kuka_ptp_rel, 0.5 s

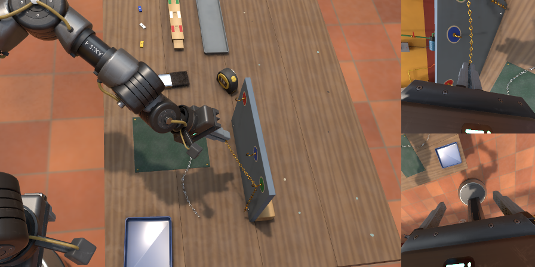R joints 159 -6 -138 93 -25 66 -161, 456 -22 1254, 0 0 -100, 0 -100 0, 110. L joints 104 32 -122 80 -37 -24 51, 782 307 1005, 76 6 -64, -64 -5 -77, 4. Torso joints 727. Base. Camera 630 -136 1863, 10 46 -88, 100 -4 9

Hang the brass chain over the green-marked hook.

R: PTP_REL {A1 0.04, A2 0.03, A3 0.03, A4 0.06, A5 -0.01, A6 -0.02, A7 0.03}
L: PTP_REL {A1 -9.97, A2 -6.05, A3 -0.42, A4 -7.75, A5 6.62, A6 -3.27, A7 -1.36}
L: GRIP(0.0)
